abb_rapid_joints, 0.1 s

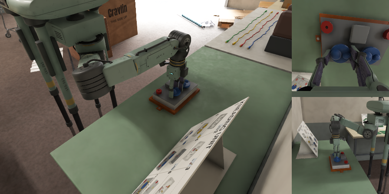R joints 38 107 -79 121 110 -90 80, 582 173 71, 1 0 -100, -10 100 0, 53. Torso joints 621. Base. Camera 943 -399 622, -52 54 -66, 74 67 -3
MoveAbsJ [37.9,106.9,-78.6,121.3,109.9,-90.4,79.6], vmax, fine, tool0;
g_MoveTo 53.1;
Set_torso [621.0];
Set_base [0.0,0.0,0.0];

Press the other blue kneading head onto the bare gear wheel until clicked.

MoveAbsJ [37.7,106.1,-80.0,121.7,108.8,-89.7,79.8], vmax, fine, tool0;
g_MoveTo 44.7;
Set_base [-0.2,0.1,0.0];
